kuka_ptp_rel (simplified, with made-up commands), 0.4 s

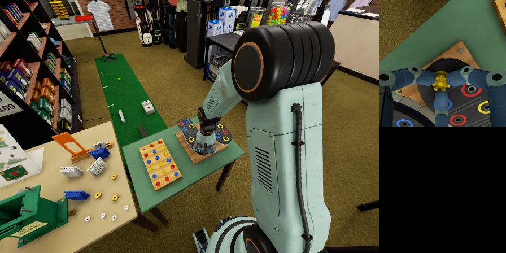R joints 3 24 121 1 28 -37, 394 -21 132, -1 0 -100, 84 55 -1, 18, tips 0 -19 133, 14 6 132, -15 7 130. Torso joints 285. Base. Camera 45 184 773, 62 -22 -76, -34 -94 0

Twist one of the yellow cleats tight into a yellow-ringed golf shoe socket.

PTP_REL {A1 0.10, A2 0.15, A3 -0.29, A4 -0.21, A5 0.15, A6 47.76}
GRIP(3.1)
